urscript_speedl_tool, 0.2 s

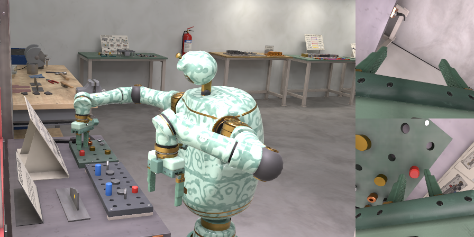R -401 656 1965, 0 100 0, -41 0 -91, 39. L -6 532 1198, 1 100 0, 66 0 -75, 110. Base. Camera 728, 1 25 97, 100 -6 0

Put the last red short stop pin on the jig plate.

speedl(in_tool([0.000, 0.000, 0.000, 0.00, 0.00, 0.00]), a=5) # right
rq_move(165) # right
speedl(in_tool([0.000, 0.000, 0.000, 0.00, 0.00, 0.00]), a=5) # left
rq_move(0) # left
set_base([0.000, 0.000, 0.00])
